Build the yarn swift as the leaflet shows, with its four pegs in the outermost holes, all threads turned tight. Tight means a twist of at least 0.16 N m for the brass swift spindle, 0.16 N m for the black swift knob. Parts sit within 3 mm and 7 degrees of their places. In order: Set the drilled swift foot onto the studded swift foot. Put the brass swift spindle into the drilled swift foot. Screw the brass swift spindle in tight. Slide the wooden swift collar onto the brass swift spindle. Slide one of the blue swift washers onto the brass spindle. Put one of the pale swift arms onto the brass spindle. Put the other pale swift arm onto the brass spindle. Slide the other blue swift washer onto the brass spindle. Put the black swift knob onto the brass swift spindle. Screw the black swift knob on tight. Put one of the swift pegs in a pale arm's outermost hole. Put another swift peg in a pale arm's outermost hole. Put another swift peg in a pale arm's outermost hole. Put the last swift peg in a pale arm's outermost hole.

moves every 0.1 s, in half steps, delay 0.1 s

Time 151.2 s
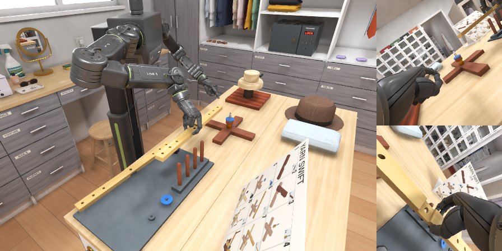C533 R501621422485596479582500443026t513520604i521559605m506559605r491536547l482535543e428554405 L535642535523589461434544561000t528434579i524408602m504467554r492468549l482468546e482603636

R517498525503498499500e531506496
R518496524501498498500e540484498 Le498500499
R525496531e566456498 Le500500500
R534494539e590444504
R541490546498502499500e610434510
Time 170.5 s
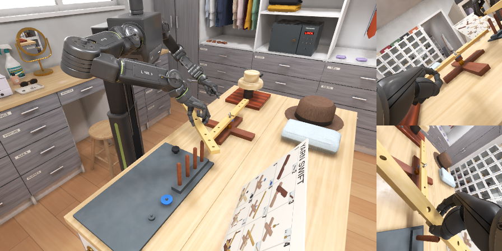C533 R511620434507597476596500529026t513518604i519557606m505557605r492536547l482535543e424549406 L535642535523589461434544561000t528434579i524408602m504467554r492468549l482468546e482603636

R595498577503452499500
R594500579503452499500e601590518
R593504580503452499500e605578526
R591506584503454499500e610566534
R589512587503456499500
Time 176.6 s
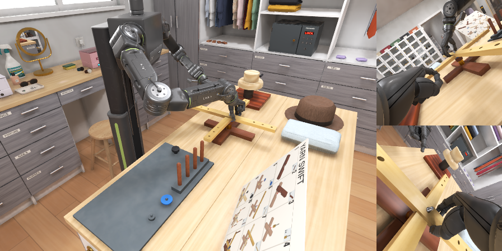C533 R556638474517598489558499582026t512519604i519557606m505558605r492536547l482535543e471589424 L535642535523589461434544561000t528434579i524408602m504467554r492468549l482468546e482603636

R499500502
R499502502499500502500
R499504502
hold
R498502499
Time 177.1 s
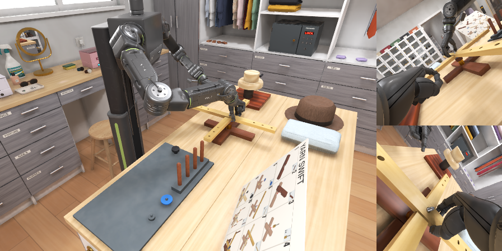C533 R556639474517598489558500582026t512519604i519557606m505558605r492536547l482535543e472589425 L535642535523589461434544561000t528434579i524408602m504467554r492468549l482468546e482603636

hold
R497500501t504530489i499482494m500488496r500501499
hold
hold
hold
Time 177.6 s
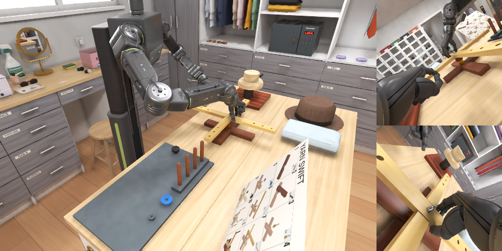C533 R556640474517598489558500582026t512519604i520557606m505558605r492536547l482535543e472589425 L535642535523589461434544561000t528434579i524408602m504467554r492468549l482468546e482603636

Rt503523493i498487496m499491497
R497496501t501508498i499495499m500497499
R497494501t500499500i500501500m500501500
R497492501t500499500i500501500
R497480501t500499500i500502500m500502500
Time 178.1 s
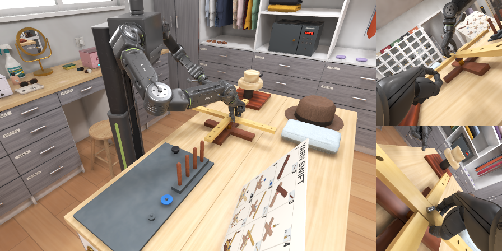C533 R556639474517598489558500582028t512517604i520558606m505558605r492536547l482535543e472589425 L535642535523589461434544561000t528434579i524408602m504467554r492468549l482468546e482603636

R498466499t500499500i500502500m500502500
R498452499t500496500i500507500m500506500r500499501l500499501
R494444494501500498500t500492500i500511499m500511500l500500502
R479436477503504495500t501492500i500510499m500510500r500498505l500499503
R463430454506512487500m500506500r500499504l501498505
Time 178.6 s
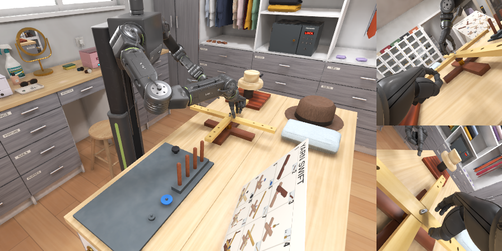C533 R556632474517598489558500582040t512513604i520565606m505565605r492536547l481535543e472587423 L535642535523589461434544561000t528434579i524408602m504467554r492468549l482468546e482603636

R447434434510520481500r500499506
R441444423513528477500l500500502
R437456421514536478500t500501500r500499504l500500501
R439464422512542482500t500501500r500500502l500500501
R439470422510544488500l501499502
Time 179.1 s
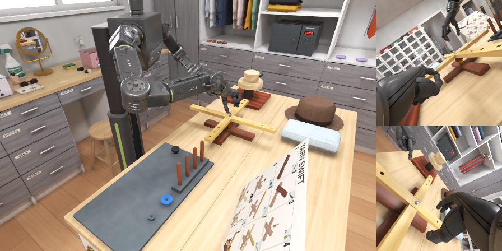C533 R547620462527596492567488573051t513507604i520571605m505571605r492534554l482533548e454579412 L534642535523589461434544561000t528434579i524408602m504467554r492468549l482468546e482603636

R439474422509546494500l500500501
R438478419507546497500l500500501
R438482419507548497500
R438484419507548497500
R438488419507548497500
